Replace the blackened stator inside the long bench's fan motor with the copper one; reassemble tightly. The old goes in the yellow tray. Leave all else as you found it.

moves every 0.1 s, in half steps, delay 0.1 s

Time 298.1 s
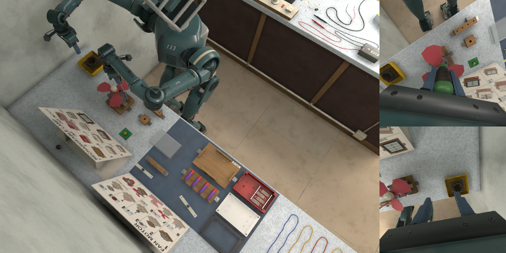C567 R351790481500600500424500565056e377749550 L410799441500600500511500401029e463758390

L500494500500464500500
L500494500500428500500e504484501
L500498500500398500500
L499500498500382500500
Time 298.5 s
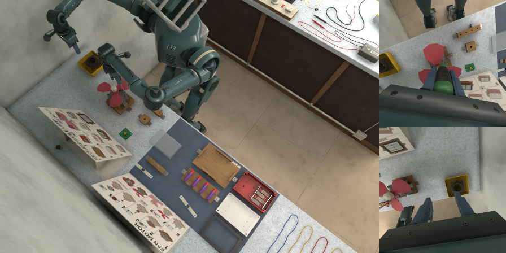C567 R351790481500600500424500565056e377749550 L410799441500600500548500412029e464755390

L499500498498378501500e503480503
L498498501498378501500
L501498502500378500500e507476502
L500500500500378500500
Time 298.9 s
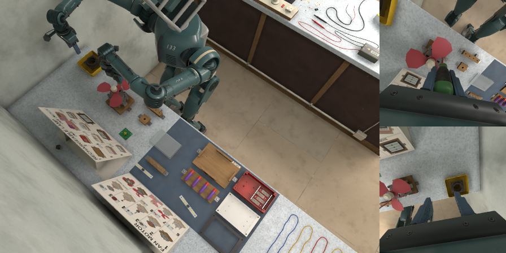C567 R351790481500600500424500565056e377749550 L410799441500600500598500481029e465751390

L499500498500378500500e507474504
L500500500500378500500
L500498500500376500500
L500500500498378501500e506476507
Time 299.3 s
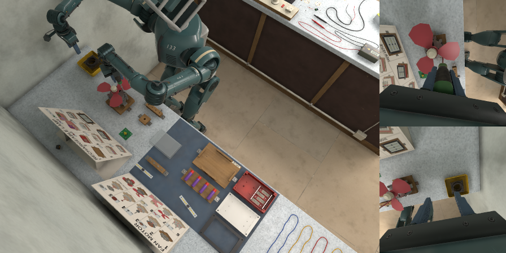C567 R351790481500600500424500565056e377749550 L410799441500600500576500565029e466747391

L500500500498378501500
L500500500500378500500e508472508
L500500500500378500500
L500498500500378500500
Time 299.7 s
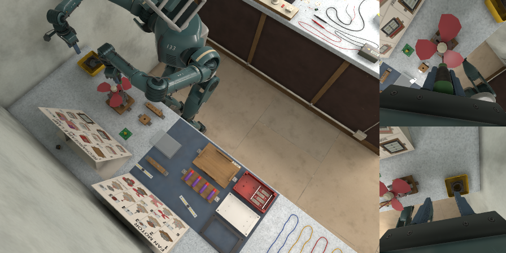C567 R351790481500600500424500565056e377749550 L410799441500600500496500600029e468741393

L500498500500378500500e509470512
L500500500500378500500
L500498500498378501500e511466518
L500500500498378501500
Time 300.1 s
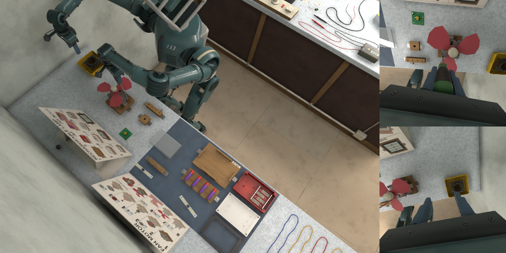C567 R351790481500600500424500565056e377749550 L410799441500600500420500559029e469735396

L500500500499382502500e511466520
L500504500501400502500
L500506500500434500500
L500506500500508500500
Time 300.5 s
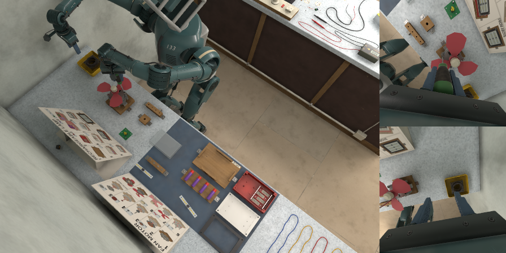C567 R351790481500600500424500565056e377749550 L410799441500600500401500486029e471730400

L500504500500578500500e494520485
L499504498500614500500
L499504498502622499500e491532480
L499504498502624499500
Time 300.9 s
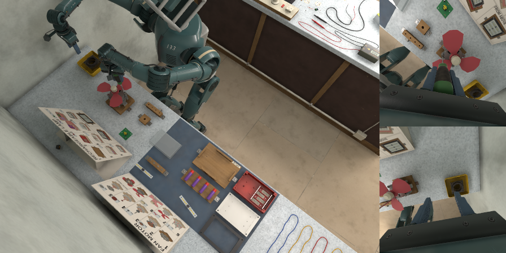C567 R351790481500600500424500565056e377749550 L410799441500600500408500538029e469735396

L500504500500624500500
L498504501500624500500e493530487
L498504499502624499500
L499504498502624499500
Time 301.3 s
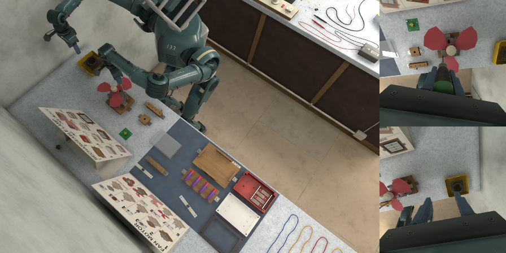C567 R351790481500600500424500565056e377749550 L410799441500600500472500596029e468741393

L500504500500622500500e493528489
L500504500500622500500
L500504500500624500500e496524491
L499504498502624499500
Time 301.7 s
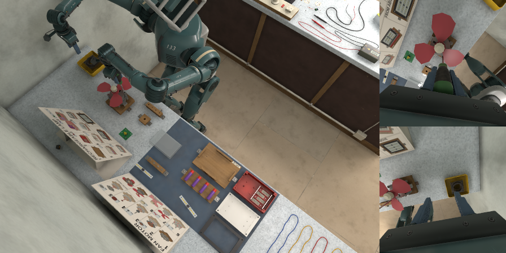C567 R351790481500600500424500565056e377749550 L410799441500600500556500583029e466747391

L499504498502624499500
L500504500502624499500e495524495
L500504500500624500500
L500504500500624500500
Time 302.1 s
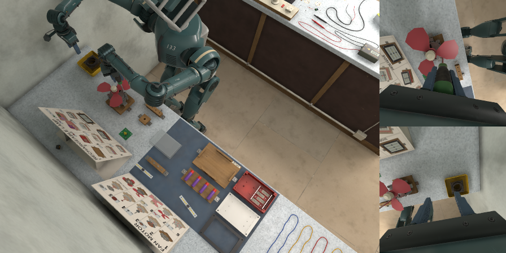C567 R351790481500600500424500565056e377749550 L410799441500600500600500509029e465751391

L499504498502622499500e497522495
L499504498502622499500
L499504498502624499500
L500504500500624500500e497518497
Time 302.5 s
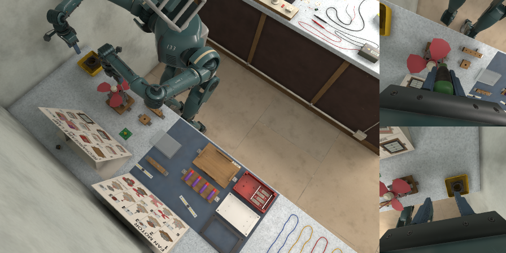C567 R351790481500600500424500565056e377749550 L410799441500600500570500429029e464756390

L499504498500614500500
L499504498500574500500
L499504498500530500500
hold
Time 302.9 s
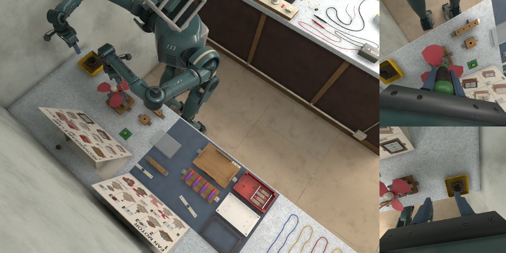C567 R351790481500600500424500565056e377749550 L410800441500600500513500401029e463758390

hold
L499498498500486500500
L499494498500466500500
L500494500500430500500e504484501
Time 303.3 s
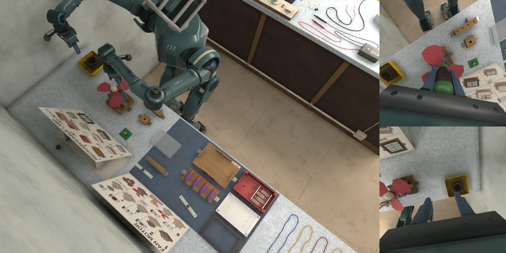C567 R351790481500600500424500565056e377749550 L410799441500600500519500402029e464757390

L500498500500398500500
L500500500498382501500
L500500500498378501500e506480500
L500500500500378500500
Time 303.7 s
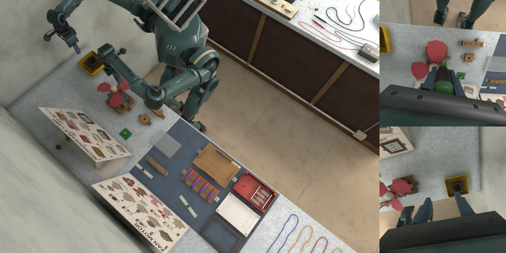C567 R351790481500600500424500565056e377749550 L410799441500600500580500441029e464754390

L500500500500378500500e507478502
L498500501500376500500
L500498500500376500500
L500498500498378501500e507474504
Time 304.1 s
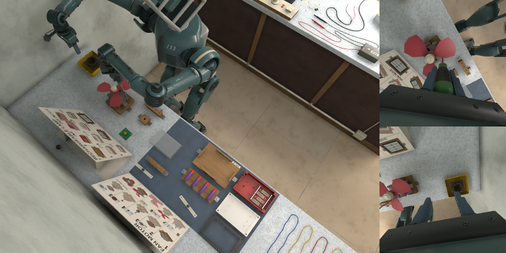C567 R351790481500600500424500565056e377749550 L410799441500600500596500526029e466750391

L500500500498378501500
L500500500500378500500e508472506
L500500500500378500500
L499498498500378500500
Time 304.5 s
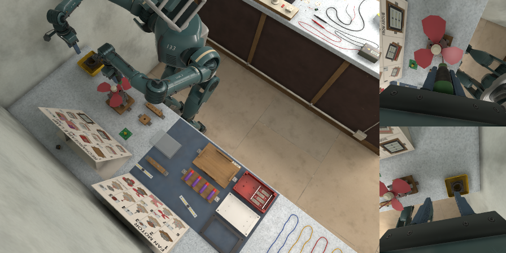C567 R351790481500600500424500565056e377749550 L410799441500600500540500592029e467744392

L500500500500378500500e509472510
L500498500500378500500
L500498500498378501500
L500500500498378501500e508470514
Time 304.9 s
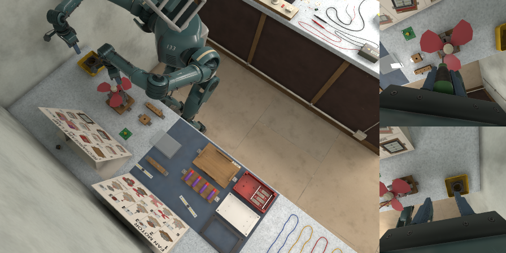C567 R351790481500600500424500565056e377749550 L410799441500600500453500588029e468738394

L500500500501378502500
L500498500501378502500e511466518
L500500500500382500500
L500504500500400500500
